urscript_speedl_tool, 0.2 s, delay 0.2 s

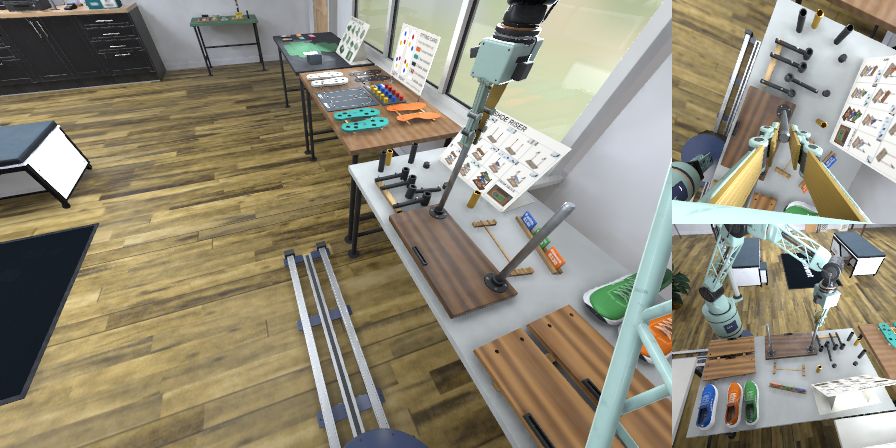R 402 376 690, 0 100 0, 84 0 54, 21. Base. Head 37 48. Camera 731, 0 74 67, 100 0 0

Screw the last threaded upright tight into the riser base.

speedl(in_tool([0.000, 0.000, 0.000, 0.00, 0.00, 1.04]), a=5)
rq_move(255)
set_base([0.000, 0.000, 0.00])
set_head([0.00, 0.00])
